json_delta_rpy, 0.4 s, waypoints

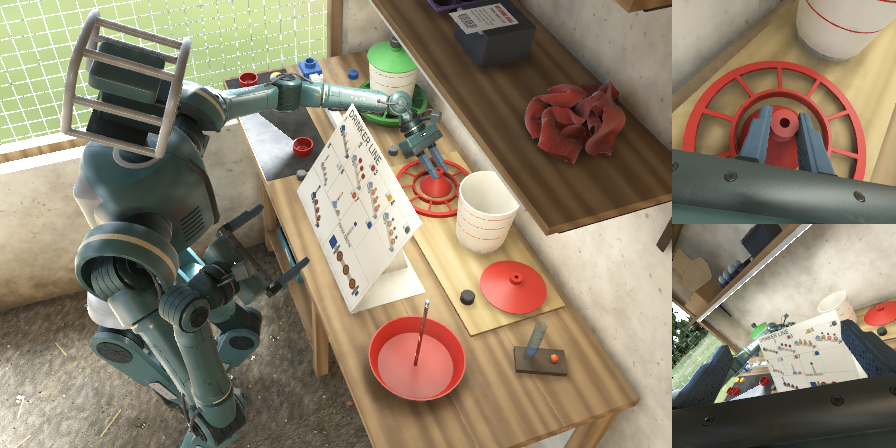R 335 -200 444, 57 82 -7, 73 -54 -42, 110. L 651 398 67, 58 -49 -65, -64 -77 0, 25. Base. Camera 501 -960 1346, -6 66 -75, 99 11 2

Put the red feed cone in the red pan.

{"right": {"position": {"x": -0.1, "y": 0.0, "z": 0.3}}, "left": {"position": {"x": -17.6, "y": -38.1, "z": 142.6}, "rotation": {"roll": -0.4, "pitch": 0.0, "yaw": -4.4}, "grip": 0.13}, "base": {"forward": -0.1, "left": -0.3, "turn_left": 0.0}}
